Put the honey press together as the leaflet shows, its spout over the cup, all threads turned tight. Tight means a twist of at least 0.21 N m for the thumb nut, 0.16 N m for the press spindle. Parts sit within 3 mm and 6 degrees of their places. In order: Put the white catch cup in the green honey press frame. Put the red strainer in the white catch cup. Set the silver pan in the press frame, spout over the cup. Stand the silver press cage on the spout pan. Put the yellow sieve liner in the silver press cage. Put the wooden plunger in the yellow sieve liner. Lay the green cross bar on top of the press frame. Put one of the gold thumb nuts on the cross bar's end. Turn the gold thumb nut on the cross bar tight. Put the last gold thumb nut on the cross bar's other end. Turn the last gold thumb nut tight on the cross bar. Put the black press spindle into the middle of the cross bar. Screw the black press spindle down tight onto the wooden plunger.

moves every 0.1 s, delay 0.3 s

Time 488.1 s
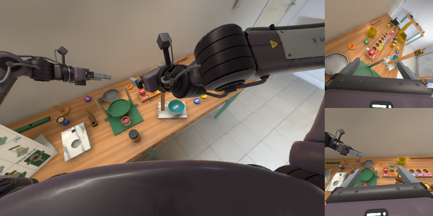C557 R484566332447547570580500560110e593523299 L427595358565560547576452457110e374570253

L497507512496497507500e504487518
L494507512496496508500e505488518
L491505511497496508500e504486516
L488503510497496509500e504484514
L485501510498495509500e503482513
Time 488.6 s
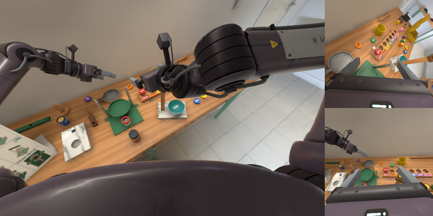C557 R483567332447547570580500560110e593523299 L425600366554571545584459465110e375562262

L483500510498495509500e504482512
L480498509498494509500e504483512
L479497508499494509500e504484508
L477495507500494509500e503485506
L476493506500494509500e503484506
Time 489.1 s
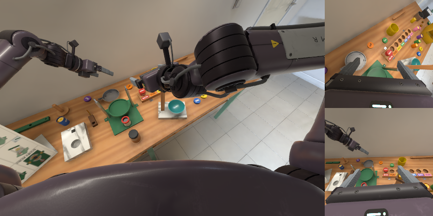C557 R483566332447547570580500561110e593522298 L416601372537581546593472475110e376552268

L476493504499494508500e504484506
L477492504499494507500e504485506
L477491503500494507500e503486503
L478490502501495507500e503486503
L479491501501495506500e503490504
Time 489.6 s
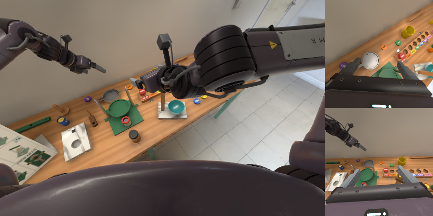C557 R483567332447547570580500561110e593523299 L402599376519586548598486487110e377544269

L482491500500495505500e503491503
L485493500500496504500e503492503
L487493500501497504500e503492504
L490494499500498503500
L494495499500498502500
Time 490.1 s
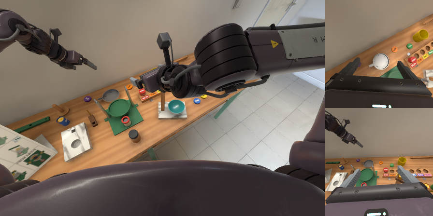C557 R484566332447547570580500561110e593522299 L390594377505587550600496496110e378538269

L497497499
hold
hold
hold
hold
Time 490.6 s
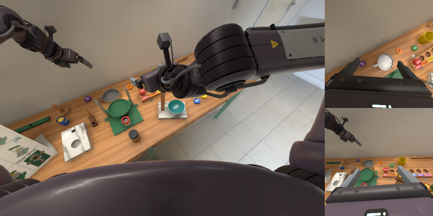C557 R484566332447547570580500561110e593522298 L387593377501587550600500498110e378536269

hold
L503498497
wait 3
L501507498500500500460
L501517498500500501460
L501532499500500501460
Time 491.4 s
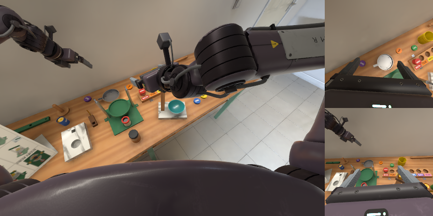C557 R484566332447547570580500561110e593522299 L387592377501587550600500498110e378536269

L501544499501500500460
L500551499501500500460
L500552499500500500460
L501552499500500500465e504513508
L502551498
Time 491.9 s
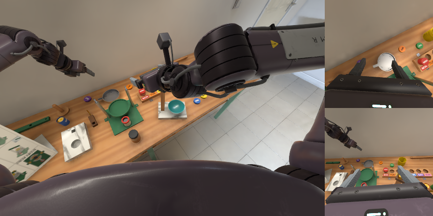C557 R483566332447547570580500561110e593522299 L387612377501587550600500498062e377543268

L501550498
L501547498
L500535499
L501521499
L501509499
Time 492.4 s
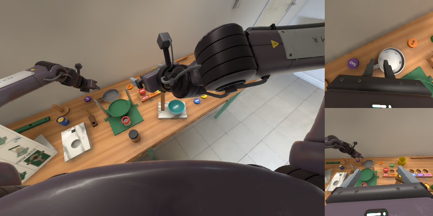C557 R484566332447547570580500561110e593522298 L387641377501587550600500498027e379552272

L501502498
hold
hold
hold
hold
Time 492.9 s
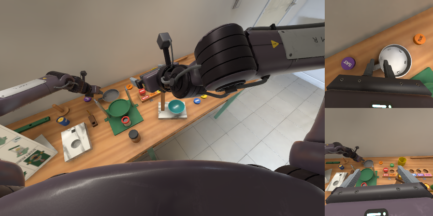C557 R484566332447547570580500561110e593522298 L387647377501587550600500498027e380554274

L501498500
hold
hold
L501498499
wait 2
L502504501
L502511504
L502517506
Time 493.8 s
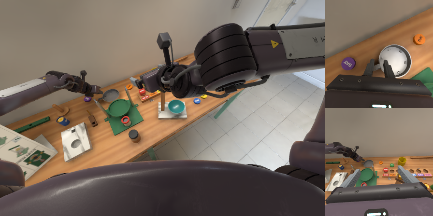C557 R484566332447547570580500561110e593522298 L387647377501587550600500498027e380554274

L502520508
L502517507
L501512504
L501506501
hold
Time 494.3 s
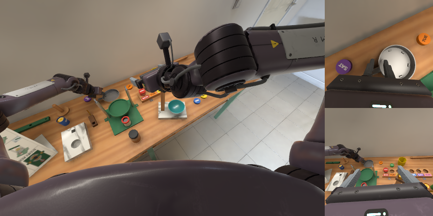C557 R484566332447547570580500560110e593522298 L387655381501587550600500498027e385559279

hold
L501499499500501500473
L501499499
hold
hold
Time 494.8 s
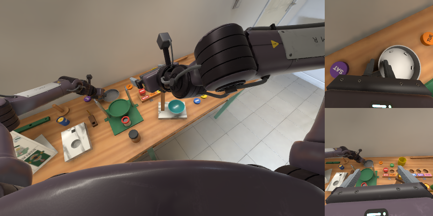C557 R483566332447547570580500561110e593522299 L387658382501587550600500498027e386560281

hold
hold
hold
hold
hold
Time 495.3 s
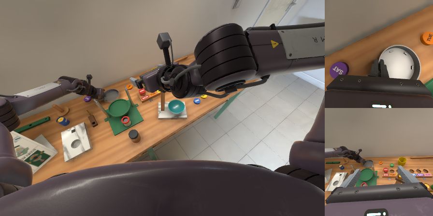C557 R484566332447547570580500561110e593522298 L387658382501587550600500497003e386560280

hold
L501491499
L501481498500498500500
L502468497501493500500
L503458493500488500500
L504451490500482500500
L505449488500476500500e496480497
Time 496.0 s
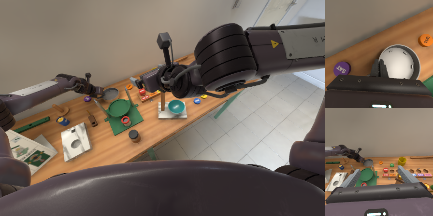C557 R484566332447547570580500561110e593522298 L387651381498587550600501502003e384557278

L506450487500474499500
L506449488500474499500
L506450487499473500500
L506450487499473500500
L506453487500476500500e515480518
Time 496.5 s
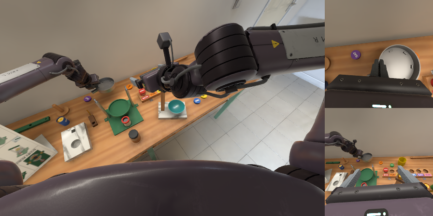C557 R484566332447547570580500561110e593522298 L389624376478587545590500544003e381547275

L506457488500478500500e516476515
L504468490500484500500e515477513
L503481493500490500500e512481509
L502491496500495500500e508489506
hold
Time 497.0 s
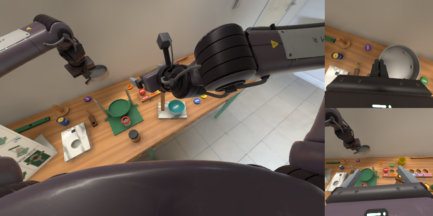C557 R483566332447547570580500560110e593522298 L391602370462587532565501576003e387536282

L501498499
L501498499
hold
B501496503
B502490508
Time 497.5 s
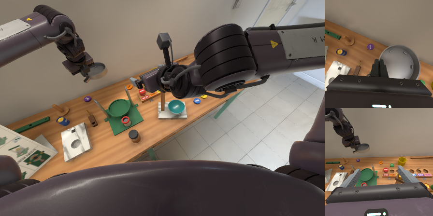C557 R483566332447547570580500561110e593522298 L392600369460587530561501579003e389533282

R503499499500500501500 B504482515
L504497499501500500500 B506475520
B508468525
B509462530
B510456536
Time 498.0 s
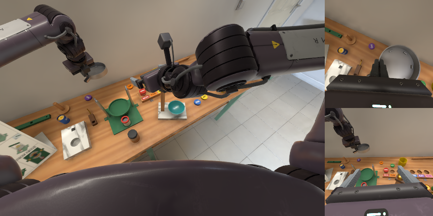C557 R484566332447547570580500561110e595523298 L392600369460587530561501579003e390533283

B512451540
B514447544
L502499499 B515443547
B516439549
B517437551
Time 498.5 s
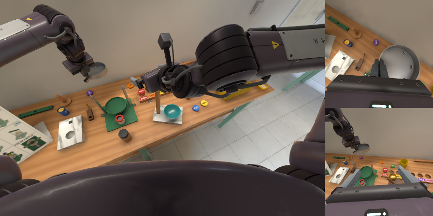C557 R484566332446547570580500561110e594523299 L392600369460587530561501579003e389533283

B517435553
B517434554
R500499498 B517434555
B518434555
B517435553
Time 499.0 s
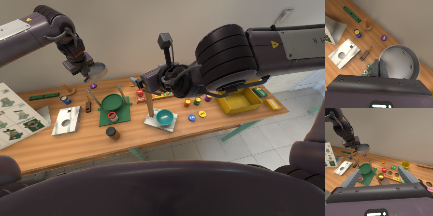C557 R484566332446547570580500561110e593523298 L392600369460587530561501579003e388533283

B516437551
B516440549
B515444546
B513448543
B512452539
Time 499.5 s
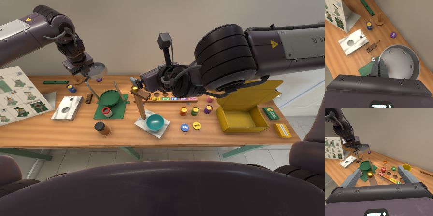C557 R483566332446547570580501561110e593523299 L391600369460587530561501579003e388533283

B511457535
B509464529
B507470524
B505477519
B503484514
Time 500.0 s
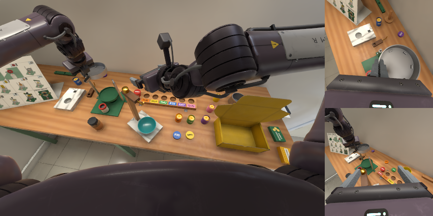C557 R483566332446547570580501561110e592523298 L391600369460587530561501579003e387533282

B502491508
hold
hold
hold
hold
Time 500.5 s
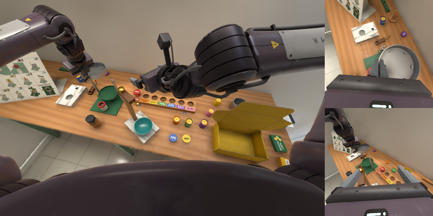C557 R483566332446547570580501561110e592523298 L391600369460587530561501579003e388533282

hold
hold
L502505498e503498503
L501515497e503498503
L502528497e504500505
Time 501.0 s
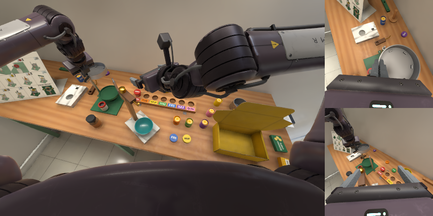C557 R484566332446547570580500561110e593523298 L392600369460587530561501579003e388533282

L502539497e503508506
L502545496e502516507
L503547495
L503546496501500500500
L503542496
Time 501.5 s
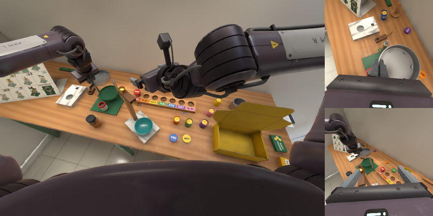C557 R483566332446547570580500561110e593523298 L392618368460587530561501579003e389536284

L503531497
L502518498
L501507498
hold
L501498498
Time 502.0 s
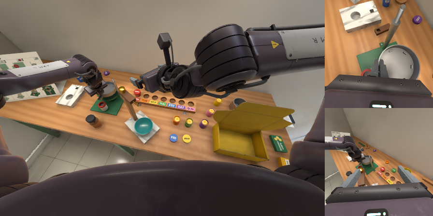C557 R483566332446547570580500561110e593523298 L393638367460587530561501579003e390545286

hold
hold
L502500499501501499500
L502503500502502498500
L501505499
L501506498
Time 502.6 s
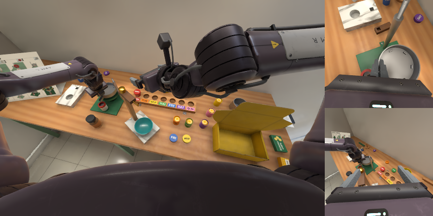C557 R483566332446547570580500561110e593523298 L393639367461587531561500579003e390545286

L501506499
L502504500
L501501499
hold
hold
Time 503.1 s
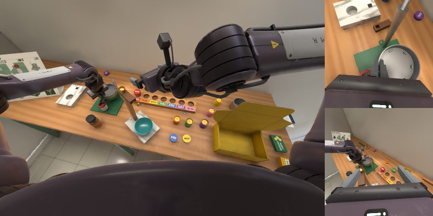C557 R483566332446547570580500561110e593523298 L393643367462587532562499578003e390547286

hold
hold
hold
L501499498
hold
hold
L500500499500500500514
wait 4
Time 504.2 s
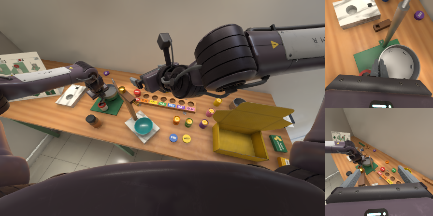C557 R483566332446547570580500561110e593523298 L393643367462587532562499578003e390547286

hold
hold
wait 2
R508500500499502500500 L501492498
R518501502498506500500 L500485496500500500522
R532502504496511499500 L490480489
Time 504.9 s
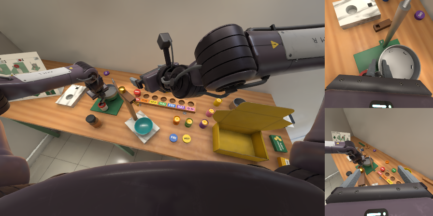C557 R483566332446547570580500561110e593523298 L393644367462587532562498578017e389547286

R544503507495515499500 L479477481
R551503508494517499500e518496484 L470481474
R554505508493518498500e518487478 L466486472
R556505509493519498500e516480473 L465488473
R556505509493519498500e514480472 L467489475
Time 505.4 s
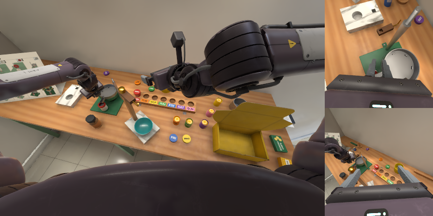C557 R499568335460553575589503545110e600521293 L386635361462587532562498578022e381543275

R556505509493519498500e512482473 L476492481
R556506509493519499500e509484474 L486495488
R556507508493519499500e507487477 L495497495
R556509508494519499500e508497485
R554512507494519500500e508502489 L501499499
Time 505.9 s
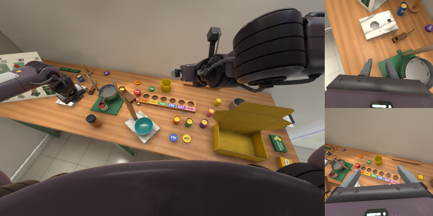C557 R529571341490564576599504510110e609511278 L369630349462587532562498578039e373543260

R553515507493519501500e507503491
R552517506494518501500e508508494
R550520505495518501500e509513498
R548523505495517502500e508515500
R547525505495517503500e508515500
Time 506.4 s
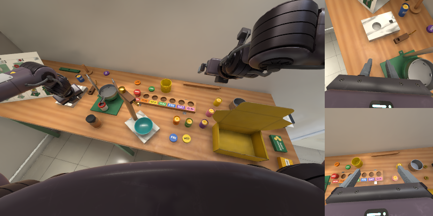C557 R559578346516573566596503474110e614513270 L368630349462587532562499578039e373543259

R546527505495517504500
R545528505495516504500
R544529504495516503500
R544528504496517503500
R544527505496517504500
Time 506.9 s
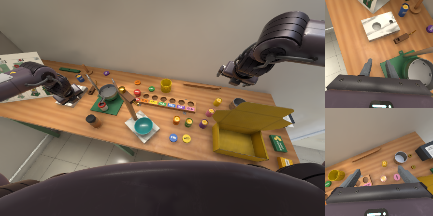C557 R585592350530581551583504444110e619522268 L368630349462587532562498578039e373543259

R544528504496516504500
R543528504496516504500e499513510
R541529504496516504500e497514514
R537534504496516504500e495515517
R531538503496515503500e493517520
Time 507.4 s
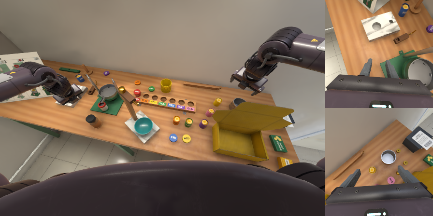C557 R609608353538587532560503420110e621530271 L368630348462587532562498578039e372543259

R521542501497513503500e492519520
R512542499498510503500e492519518
R505532498499507502500e494518513
R501520498500504501500e496515509
R499509499
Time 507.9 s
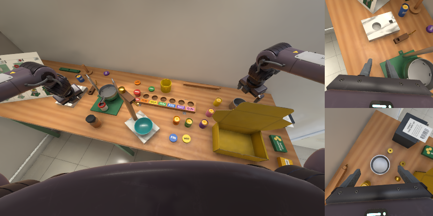C557 R626630355538592514536500407110e617539279 L368629348462587532562499578039e372543259

hold
hold
hold
hold
hold
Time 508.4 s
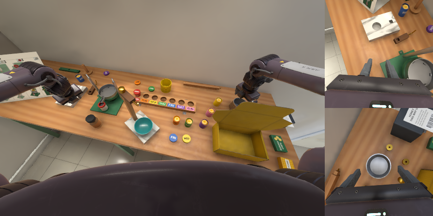C557 R627638355537592512531500405110e617543281 L368629348462587532562498578039e372543259

R499499498
hold
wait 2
R501504500
R502509500
R504515500
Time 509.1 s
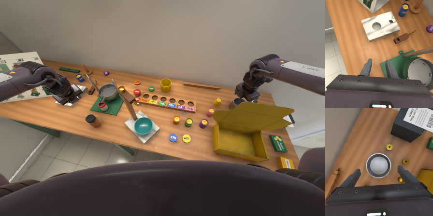C557 R626638355537592512531500405110e617543281 L368629348462587532562499578039e372543259

R505519501
R506521501501500500500
R506520501
R505515500
R503510500e498510503
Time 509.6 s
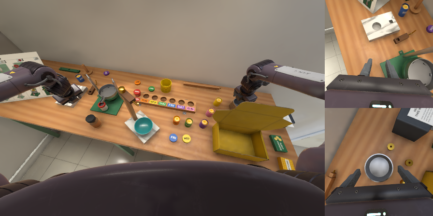C557 R629646356537592512531500405110e616546283 L368629348462587532562499578039e372543259

R501505499
hold
hold
R500499499500500500494
hold
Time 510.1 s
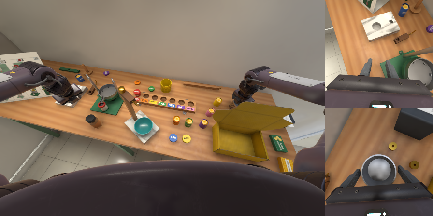C557 R630652356537592512531500405110e615550284 L368629348462587532562499578039e372543259

hold
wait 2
R500499499500500501494
hold
R500499499500500500494
hold
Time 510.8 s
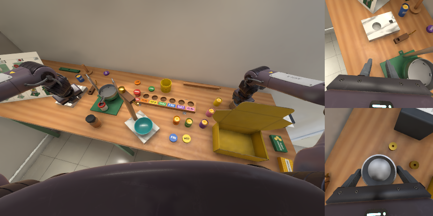C557 R630652356537592512531500405098e615550284 L368629348462587532562499578039e372543259

R500499499500500500494
hold
R500499499501500500494
hold
R500499499500500500500
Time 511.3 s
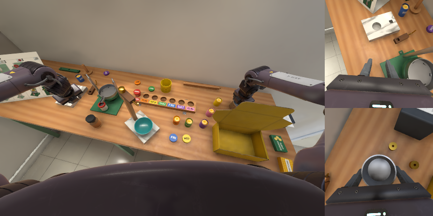C557 R630652356537592512531500405092e615550284 L368629348462587532562499578039e372543259

hold
hold
R500493498
R499484499
R493472500
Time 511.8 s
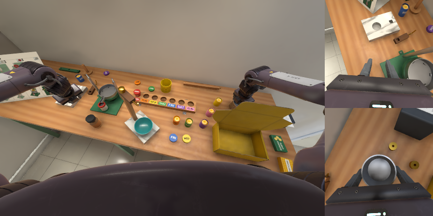C557 R630652356537592512531500405092e615550284 L368629348462587532562499578039e372543259

R486464501
R479462503
R476465503
R480474503
R487484501
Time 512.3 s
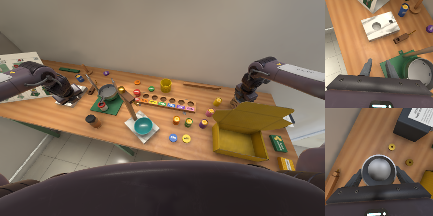C557 R625637357536592512531500405092e616545282 L368629348462587532562499578039e372543259

R494491500
hold
hold
hold
hold
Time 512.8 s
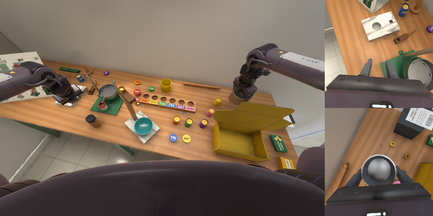C557 R618629358537592512531500405092e615542283 L368629348462587532562499578039e372543259

hold
B500502500
B501507500
B503514500
B504521501
B505529501
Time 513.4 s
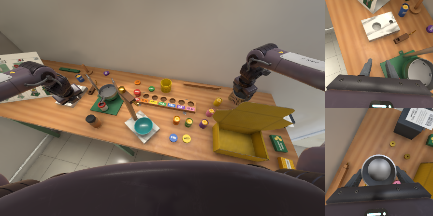C557 R618630358536592512531500405092e614542283 L368629348462587532562499578039e371543259

B506535501
B507541501
B508546501
B509551501
B509555501
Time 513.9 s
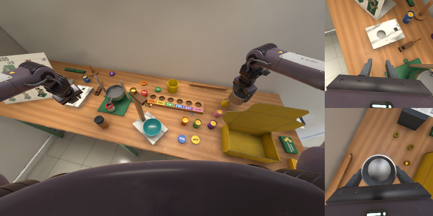C557 R618630358536592512531500405092e614542283 L368629348462587532562499578039e372543259

B510558501
B510560501
B511562501
B511564502
B511564502
